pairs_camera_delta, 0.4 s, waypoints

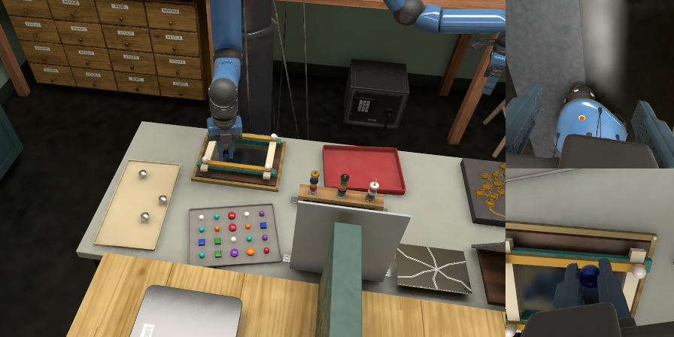R -80 -46 1328, -1 69 72, -99 7 -9, 20. L 803 -295 1519, 0 68 73, -40 67 -63, 94. Base. Camera 1078, 0 -68 -73

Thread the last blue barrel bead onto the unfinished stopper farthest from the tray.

R: position x=+95 y=+6 z=-29 rotation rx=-2.4 ry=-2.0 rz=-4.5 grip=-9 | L: position x=+0 y=+0 z=+0 | base forward=+0 left=+0 turn_left=+0.0
